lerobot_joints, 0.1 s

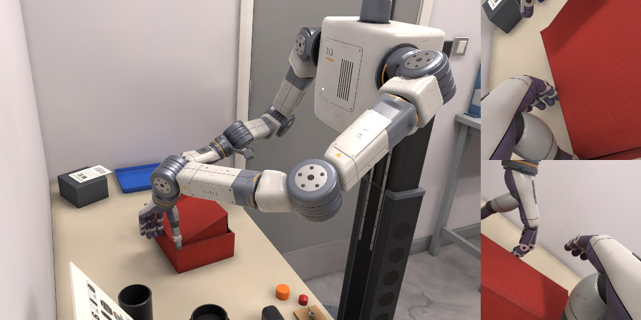R joints 0 33 -34 121 -15 -48 46, 497 -135 138, 47 9 -88, 86 17 48, 96, tips 13 -23 117, 21 115 119, 4 116 120, -12 116 116, -28 113 96. L joints 56 14 -70 65 70 -62 -28, 573 -3 77, -10 16 -98, -30 93 19, 85, tips 15 3 125, 20 -98 125, 4 -97 125, -12 -98 122, -28 -98 106. Torso joints 791. Base. Camera 754 904 710, -34 -84 -41, -93 36 4
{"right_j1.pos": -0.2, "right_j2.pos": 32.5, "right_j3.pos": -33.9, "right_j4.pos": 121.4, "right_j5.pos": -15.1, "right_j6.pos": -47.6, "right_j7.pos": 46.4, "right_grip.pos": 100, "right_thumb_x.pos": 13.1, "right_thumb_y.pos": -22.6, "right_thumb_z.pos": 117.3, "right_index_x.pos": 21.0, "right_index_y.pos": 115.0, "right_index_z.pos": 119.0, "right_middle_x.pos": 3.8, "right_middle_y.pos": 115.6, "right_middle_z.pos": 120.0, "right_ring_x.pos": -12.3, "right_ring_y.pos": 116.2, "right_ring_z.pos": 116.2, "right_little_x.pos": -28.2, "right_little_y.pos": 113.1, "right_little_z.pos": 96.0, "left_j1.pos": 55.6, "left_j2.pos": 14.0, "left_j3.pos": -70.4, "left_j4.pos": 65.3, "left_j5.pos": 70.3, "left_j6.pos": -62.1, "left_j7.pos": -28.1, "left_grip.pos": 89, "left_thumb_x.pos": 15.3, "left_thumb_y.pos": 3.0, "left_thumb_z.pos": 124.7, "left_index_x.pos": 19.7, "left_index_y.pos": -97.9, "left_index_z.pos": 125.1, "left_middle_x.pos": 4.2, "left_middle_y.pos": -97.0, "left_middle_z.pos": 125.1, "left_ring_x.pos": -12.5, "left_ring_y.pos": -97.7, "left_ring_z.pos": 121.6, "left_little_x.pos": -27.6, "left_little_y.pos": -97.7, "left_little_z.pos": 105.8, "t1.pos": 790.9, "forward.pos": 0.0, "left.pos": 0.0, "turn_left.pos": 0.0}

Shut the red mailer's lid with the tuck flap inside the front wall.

{"right_j1.pos": -2.7, "right_j2.pos": 31.2, "right_j3.pos": -33.1, "right_j4.pos": 119.4, "right_j5.pos": -19.0, "right_j6.pos": -44.0, "right_j7.pos": 48.1, "right_grip.pos": 100, "right_thumb_x.pos": 15.7, "right_thumb_y.pos": -20.5, "right_thumb_z.pos": 117.7, "right_index_x.pos": 20.9, "right_index_y.pos": 115.0, "right_index_z.pos": 118.6, "right_middle_x.pos": 3.9, "right_middle_y.pos": 115.1, "right_middle_z.pos": 119.8, "right_ring_x.pos": -12.3, "right_ring_y.pos": 116.2, "right_ring_z.pos": 116.1, "right_little_x.pos": -28.3, "right_little_y.pos": 113.2, "right_little_z.pos": 96.1, "left_j1.pos": 54.6, "left_j2.pos": 14.1, "left_j3.pos": -70.1, "left_j4.pos": 64.7, "left_j5.pos": 71.2, "left_j6.pos": -60.9, "left_j7.pos": -30.1, "left_grip.pos": 74, "left_thumb_x.pos": 14.8, "left_thumb_y.pos": -11.1, "left_thumb_z.pos": 126.3, "left_index_x.pos": 21.8, "left_index_y.pos": -97.0, "left_index_z.pos": 125.3, "left_middle_x.pos": 4.1, "left_middle_y.pos": -97.2, "left_middle_z.pos": 125.1, "left_ring_x.pos": -12.4, "left_ring_y.pos": -97.5, "left_ring_z.pos": 121.3, "left_little_x.pos": -28.2, "left_little_y.pos": -98.5, "left_little_z.pos": 106.0, "t1.pos": 790.3, "forward.pos": 0.0, "left.pos": 0.1, "turn_left.pos": 0.0}
